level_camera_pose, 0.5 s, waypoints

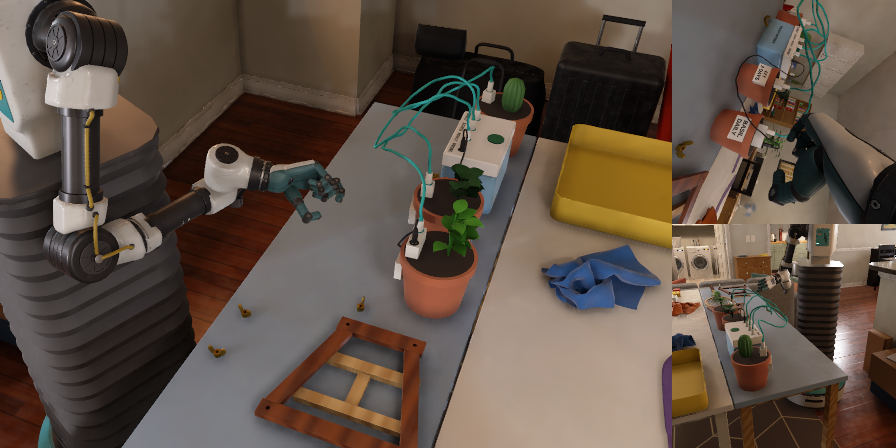R 10 843 1073, 72 35 -60, 67 -10 74, 30, tips 16 16 107, 16 77 108, 6 44 75, -10 40 66, -22 39 60. Base. Camera 1844, 1 63 77, 100 -2 0
R503711518572535440567490574030t500500500i500500500m500500500r500500500l500500500 B500500500

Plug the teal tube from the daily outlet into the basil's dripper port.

R502711518571535440567491574030i501500500r500500499
